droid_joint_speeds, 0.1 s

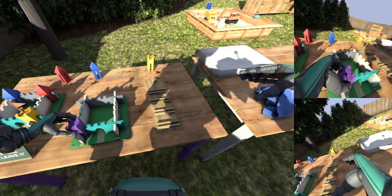R joints -36 57 56 123 110 -55 28, 416 -337 300, 14 81 -57, 98 -18 -1, 96, tips 15 -12 123, 21 106 124, 4 106 125, -13 107 122, -28 104 102. L joints -28 26 34 122 87 -59 3, 368 312 107, 14 -74 -65, -99 -16 -2, 42, tips 18 -15 125, 21 -71 126, 5 -71 126, -13 -86 122, -28 -88 109. Torso joints 224. Base. Head 0 41. Camera 147 0 550, 64 0 -77, 0 -100 0

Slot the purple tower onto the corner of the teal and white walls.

[0.00, 0.00, 0.00, 0.00, 0.00, 0.00, 0.00, 0.00, 0.000, 0.000, 0.000, 0.000, 0.000, 0.000, 0.000, 0.000, 0.000, 0.000, 0.000, 0.000, 0.000, 0.000, 0.000, 0.00, -0.01, -0.01, 0.01, -0.02, 0.01, 0.01, 0.54, -0.001, 0.010, 0.000, 0.002, -0.011, 0.001, 0.000, -0.010, 0.001, 0.000, -0.010, 0.000, 0.000, 0.000, 0.000, 0.000, 0.000, 0.000, 0.00, 0.00, 0.00]
